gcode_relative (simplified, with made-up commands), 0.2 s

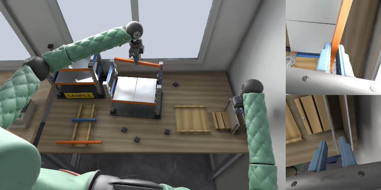R 651 -732 190, 1 -9 -100, 10 -99 9, 24. L 847 -137 337, 0 0 -100, 99 -14 0, 11. Base. Camera 51 -285 1107, 58 9 -81, 11 -99 -3

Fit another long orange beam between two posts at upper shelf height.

T2 G91 G1 X0.9 Y1.9 Z-16.8 A0.3 B-0.4 C0.4 S0.2
